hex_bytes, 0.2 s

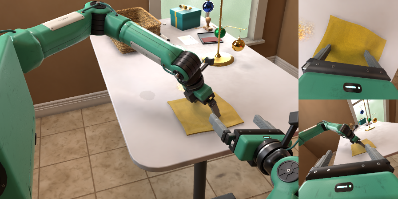R 176 428 542, -26 7 96, 94 26 23, 110. L 162 605 854, 36 91 21, 50 0 -86, 110. Camera 1373, -4 55 83, 100 7 0

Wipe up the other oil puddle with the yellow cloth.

8008008008008008000008CE85285F801835802000
